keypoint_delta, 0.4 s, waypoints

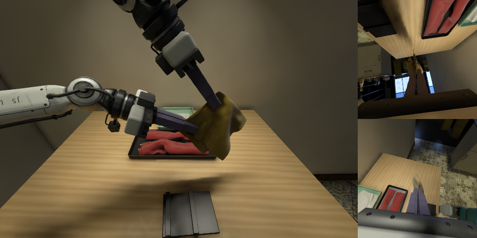R 83 153 297, 59 80 8, 14 0 -99, 3. L 38 232 299, 90 42 10, -9 -5 99, 3. Base. Head 0 34. Camera 453, 0 57 82, 100 0 0

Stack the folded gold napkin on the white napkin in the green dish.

R500500500500500495499500504 L499482514490522489486525498 B500500500 E500501
